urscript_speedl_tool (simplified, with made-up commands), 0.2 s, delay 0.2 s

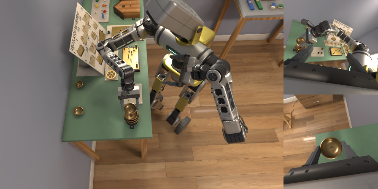R -71 949 418, 5 84 -54, -100 0 -9, 67. L 116 712 500, -77 47 42, 28 -34 90, 110. Base. Camera 1118, -1 88 47, 100 1 0

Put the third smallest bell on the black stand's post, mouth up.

right: speedl(in_tool([-0.064, 0.000, 0.100, 0.00, 0.00, 0.00]), a=5)
right: rq_move(128)
left: speedl(in_tool([0.000, 0.000, 0.000, 0.00, 0.00, 0.00]), a=5)
left: rq_move(0)
set_base([0.000, 0.000, 0.00])
